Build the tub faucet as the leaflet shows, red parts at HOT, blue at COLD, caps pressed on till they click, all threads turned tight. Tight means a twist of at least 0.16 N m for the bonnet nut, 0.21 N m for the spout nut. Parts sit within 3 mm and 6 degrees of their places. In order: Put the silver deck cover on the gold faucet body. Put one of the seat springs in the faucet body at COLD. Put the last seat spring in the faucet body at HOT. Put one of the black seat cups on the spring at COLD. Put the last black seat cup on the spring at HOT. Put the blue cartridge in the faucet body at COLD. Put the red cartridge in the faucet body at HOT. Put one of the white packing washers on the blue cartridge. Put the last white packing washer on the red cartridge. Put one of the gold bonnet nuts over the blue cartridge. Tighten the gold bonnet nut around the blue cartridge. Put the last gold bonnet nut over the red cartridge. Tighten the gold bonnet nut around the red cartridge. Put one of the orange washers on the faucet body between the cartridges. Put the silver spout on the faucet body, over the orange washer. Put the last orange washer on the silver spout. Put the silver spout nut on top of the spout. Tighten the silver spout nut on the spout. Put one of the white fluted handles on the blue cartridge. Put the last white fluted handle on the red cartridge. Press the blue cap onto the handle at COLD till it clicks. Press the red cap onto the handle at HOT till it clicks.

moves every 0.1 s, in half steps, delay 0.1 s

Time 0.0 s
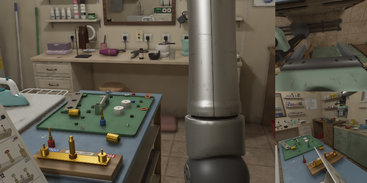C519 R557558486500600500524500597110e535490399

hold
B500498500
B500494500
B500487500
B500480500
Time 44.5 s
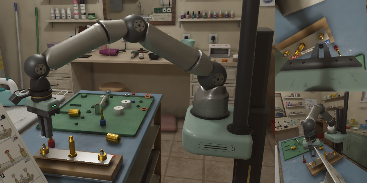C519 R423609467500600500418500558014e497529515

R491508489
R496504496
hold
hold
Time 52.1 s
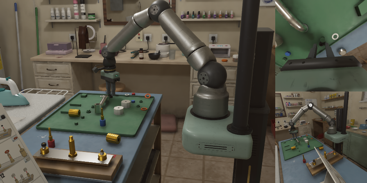C519 R462629626500600500433500574028e526518590

R500514500
R500510500
R500506500
hold
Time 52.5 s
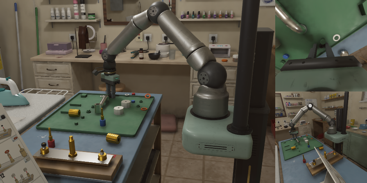C519 R462632626500600500433500575028e525520591

R500500500500502500483
hold
R498500500500500500500
hold
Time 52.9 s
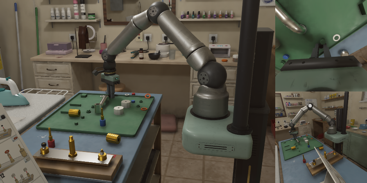C519 R462633626500600500434500575015e525520591

R500500500
R502500500500500500495
R500500502500500500504
hold
R500500500
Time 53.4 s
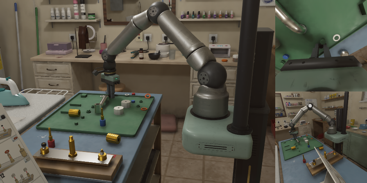C519 R462633627500600500434500575015e525520591

hold
hold
R500482500
R500460496
R502442482
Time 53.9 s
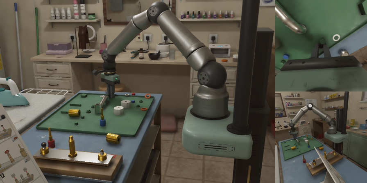C519 R462631627500600500434500575015e525519591

R502436462500498500500
R502442433
R503456409500496498500
R504472397
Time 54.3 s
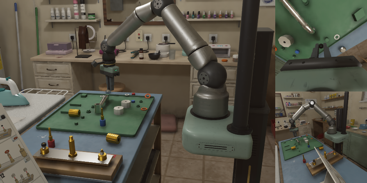C519 R462617616500600500433500574015e530508580

R505484393500494500500
R505490391498494500500
R505492391498494500500
R505492391500494500500
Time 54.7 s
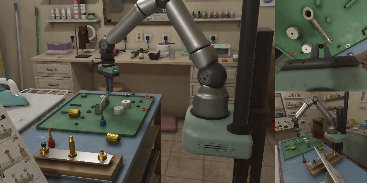C519 R463614595500600500430500572015e533502571

R505490391500494500500
R505490391500494498500
R503492391498494498500
R505492389498494500500
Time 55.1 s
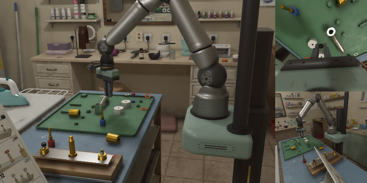C519 R464612571500600501427500569015e535497560

R505492391500494500500
R505492391500494500500
R503492391500494500500
R505490391498494500500
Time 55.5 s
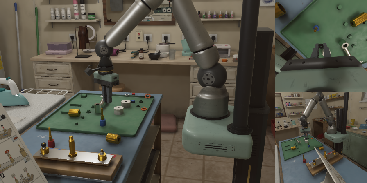C519 R465610546500600500424500565015e536494551

R505492391498492498500
R505492391500494500500e491502475
R503492391500494500500e489502473
R505492393500494500500e484504468
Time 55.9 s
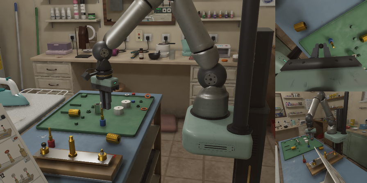C519 R467608522500600500421500561015e535494544

R505492391500494500500
R505492391498494500500
R503492391498494500500
R503492391500494500500
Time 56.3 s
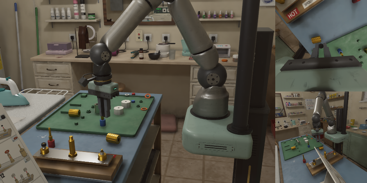C519 R468606498500600500418500558015e531495537

R505492389500494500500
R505492391500494500500
R505496393498494500500
R504502399498496500500
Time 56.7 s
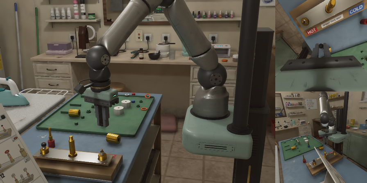C519 R469605474500600501416500554015e525499527

R504510413
R503518437
R502522462
R500518482
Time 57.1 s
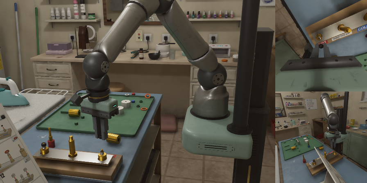C519 R470607455500600500415500553015e519504517

R501516494
R500508498
hold
hold
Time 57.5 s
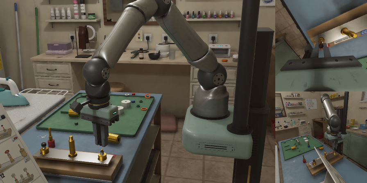C519 R470610453500600500415500553015e518506515

hold
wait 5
R500510502
R500520502
R500524500
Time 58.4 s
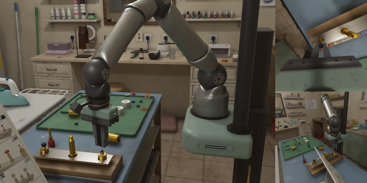C519 R470611453500600500415500553015e517506515

R502520500
R502516500
R500510500
hold
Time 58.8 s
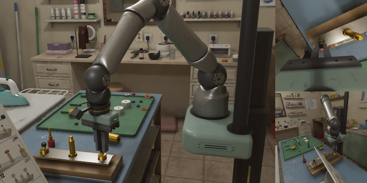C519 R470615453500600500415500553015e516508514

hold
R500500500
hold
hold
R500500500500498500510
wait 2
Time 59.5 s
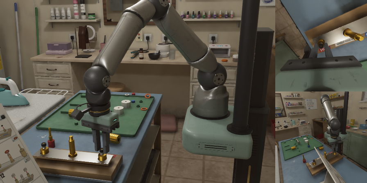C519 R470616453500600500414500552025e516508514

hold
R500492500
R500476500
R499468506
R498472520
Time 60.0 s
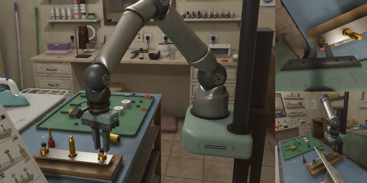C519 R470613453500600500414500552025e516507515

R495482543
R492488567
R490494588500500500514
R487496598
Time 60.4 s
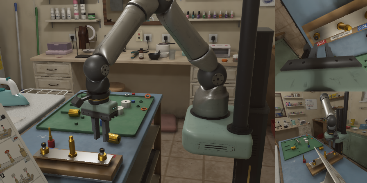C519 R469609462500600500414500552025e520503520

R488498604
R488502604
R488502604
R488502604
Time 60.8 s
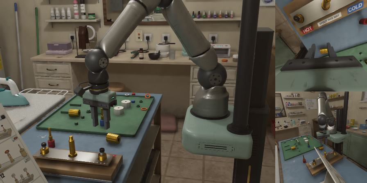C519 R466608484500600499414500552039e525499531

R488502604
R488502604502498500500
R488502604
R488502604
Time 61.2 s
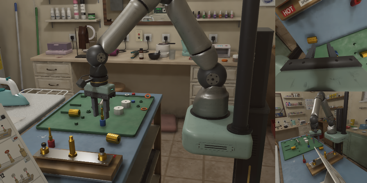C519 R464609507500600500414500551039e529496540

R489500598
R490500588
R492502569e504504532
R494502551
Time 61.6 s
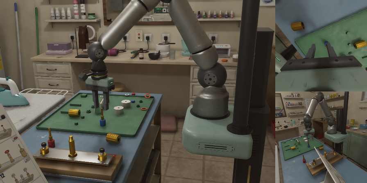C519 R461609528500600500414500551039e531496548

R496500533
R496500519
R497500510
R499500506
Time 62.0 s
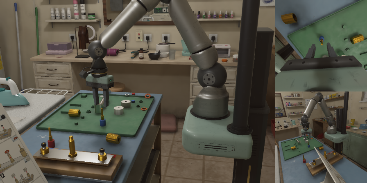C519 R460609537500600500414500551039e531496552

hold
hold
hold
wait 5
R500514500
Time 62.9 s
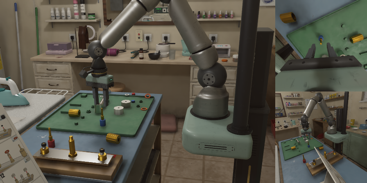C519 R460609537500600500414500551039e531497552

R500530500
R500548500
R502560500
R502562498
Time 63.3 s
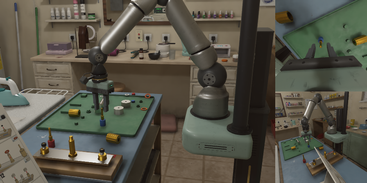C519 R460617537500600500414500551039e528499553

R500554500
R500540500
R502528500
R502518500
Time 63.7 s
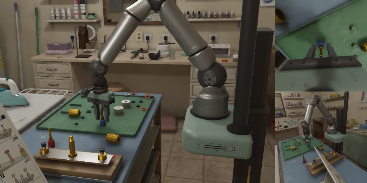C519 R460628537500600500414500551039e521503553

R500512500
R500508500
R500504500
hold
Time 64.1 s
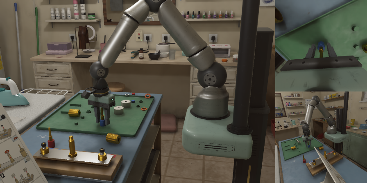C519 R460630537500600500414500551039e519505554

R500500500500500500479
hold
hold
hold
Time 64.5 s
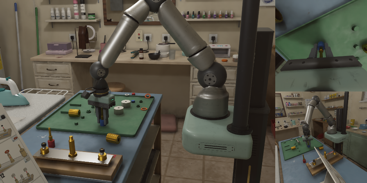C519 R460630537500600500414500551024e519505554

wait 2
R500486500500500500490
R498472496
R490466485
R482470468
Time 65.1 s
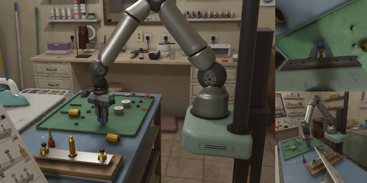C519 R460627537500600500414500551024e521503553

R471472445
R461472428500502500500
R454474417500504500500
R452476413
